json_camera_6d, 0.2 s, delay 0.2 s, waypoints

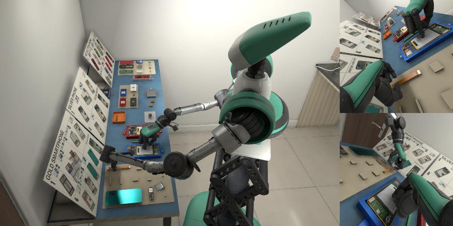R -132 184 1482, -28 89 37, -82 -2 -57, 0, tips 21 44 80, 18 46 124, 6 44 74, -10 40 66, -22 39 59. L -272 263 1381, -2 79 61, 18 61 -77, 8, tips 17 -31 106, 18 -64 108, 6 -44 74, -10 -40 66, -21 -39 59. Base. Camera 1941, 2 -79 -62
{"right": {"position": [-0.132, 0.184, 1.482], "rotation": [0.493, 0.463, -0.737, -0.824, -0.024, -0.566], "gripper": 0.000, "thumb": [0.021, 0.044, 0.080], "index": [0.018, 0.046, 0.124], "middle": [0.006, 0.044, 0.074], "ring": [-0.010, 0.040, 0.066], "little": [-0.022, 0.039, 0.059]}, "left": {"position": [-0.272, 0.263, 1.381], "rotation": [0.983, -0.096, 0.159, 0.185, 0.606, -0.774], "gripper": 0.008, "thumb": [0.017, -0.031, 0.106], "index": [0.018, -0.064, 0.108], "middle": [0.006, -0.044, 0.074], "ring": [-0.010, -0.040, 0.066], "little": [-0.021, -0.039, 0.059]}, "base": [0.000, 0.000, 0.000]}

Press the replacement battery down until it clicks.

{"right": {"position": [-0.130, 0.187, 1.486], "rotation": [0.492, 0.462, -0.738, -0.831, -0.005, -0.557], "gripper": 0.000, "thumb": [0.021, 0.044, 0.080], "index": [0.017, 0.049, 0.125], "middle": [0.006, 0.044, 0.074], "ring": [-0.010, 0.040, 0.067], "little": [-0.022, 0.039, 0.059]}, "left": {"position": [-0.274, 0.264, 1.382], "rotation": [0.980, -0.110, 0.167, 0.199, 0.607, -0.769], "gripper": 0.009, "thumb": [0.017, -0.030, 0.106], "index": [0.018, -0.064, 0.108], "middle": [0.005, -0.044, 0.074], "ring": [-0.009, -0.040, 0.066], "little": [-0.021, -0.039, 0.059]}, "base": [0.000, 0.000, 0.001]}
